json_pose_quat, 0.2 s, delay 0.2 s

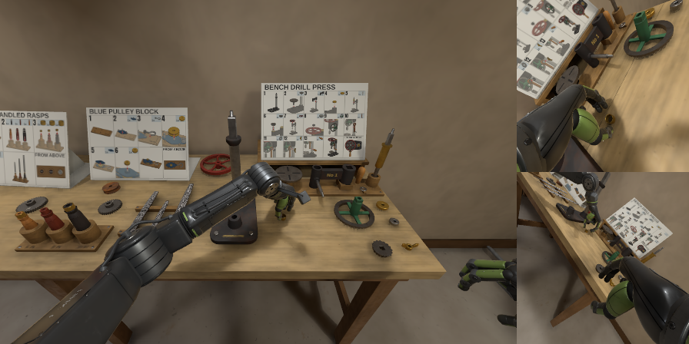R 270 -420 116, 22 13 -97, 84 48 25, 48, tips 15 16 124, 24 78 125, 6 79 125, -10 41 65, -21 39 60. L 579 -92 32, 0 0 -100, -82 57 0, 35, tips 15 -22 124, 24 -72 125, 6 -72 126, -10 -40 66, -21 -39 59. Base. Camera 109 -4 516, 82 -1 -57, -2 -100 0
{"right": {"position": [0.270, -0.420, 0.116], "rotation": [0.063, 0.497, 0.859, 0.109], "gripper": 0.048, "thumb": [0.015, 0.016, 0.124], "index": [0.024, 0.078, 0.125], "middle": [0.006, 0.079, 0.125], "ring": [-0.010, 0.041, 0.065], "little": [-0.021, 0.039, 0.060]}, "left": {"position": [0.579, -0.092, 0.032], "rotation": [0.001, -0.466, 0.885, 0.001], "gripper": 0.035, "thumb": [0.015, -0.022, 0.124], "index": [0.024, -0.072, 0.125], "middle": [0.006, -0.072, 0.126], "ring": [-0.010, -0.040, 0.066], "little": [-0.021, -0.039, 0.059]}, "base": [0.000, 0.000, 0.000]}

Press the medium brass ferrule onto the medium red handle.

{"right": {"position": [0.271, -0.420, 0.116], "rotation": [0.063, 0.497, 0.859, 0.108], "little": [-0.021, 0.039, 0.059]}, "left": {"position": [0.578, -0.092, 0.023], "gripper": 0.036, "ring": [-0.010, -0.040, 0.067]}}
